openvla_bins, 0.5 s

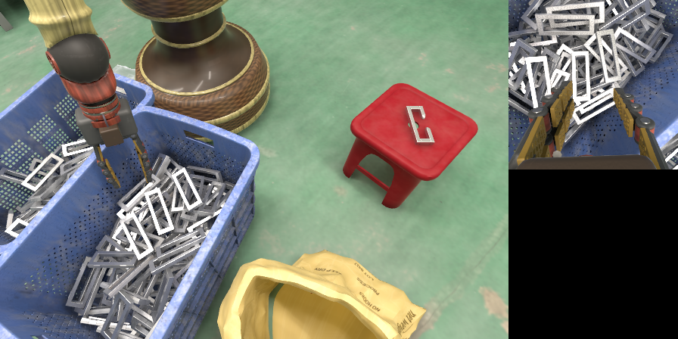R -281 13 647, -3 69 73, -89 31 -33, 55. Camera 880, -6 -52 -85

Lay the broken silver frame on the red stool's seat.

126 77 96 109 135 124 155
